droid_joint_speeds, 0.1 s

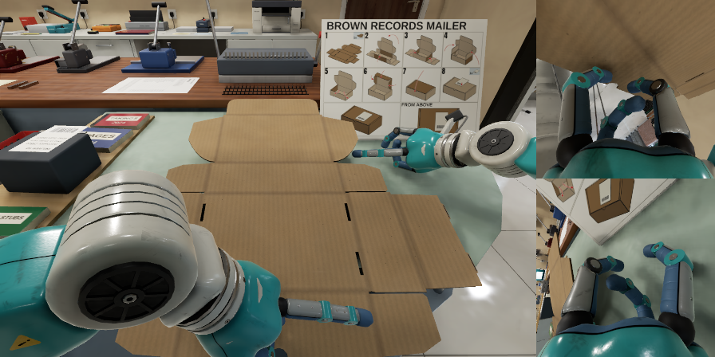R joints 38 34 -43 59 -97 13 -23, 667 -247 770, 78 43 -45, -47 -7 -88, 0, tips 0 -12 120, 39 0 123, 0 -17 87, -96 0 108. L joints 18 16 -54 113 -155 81 65, 296 -6 741, 16 -43 -89, 99 2 16, 0, tips 0 12 119, 32 0 122, 0 17 87, -97 0 107. Torso joints 440. Base. Head 1 35. Camera 164 2 1049, 81 2 -58, 3 -100 0

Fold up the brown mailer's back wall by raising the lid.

[-0.02, -0.32, 0.04, -0.06, 0.29, -0.15, -0.48, 1.00, 0.000, 0.000, 0.000, 0.000, 0.000, 0.000, 0.000, 0.000, 0.000, 0.000, 0.000, 0.000, 0.00, 0.00, 0.00, 0.00, 0.00, 0.00, 0.00, 1.00, 0.000, 0.000, 0.000, 0.000, 0.000, 0.000, 0.000, 0.000, 0.000, 0.000, 0.000, 0.000, 0.000, 0.000, 0.000, 0.00, 0.00, 0.00]
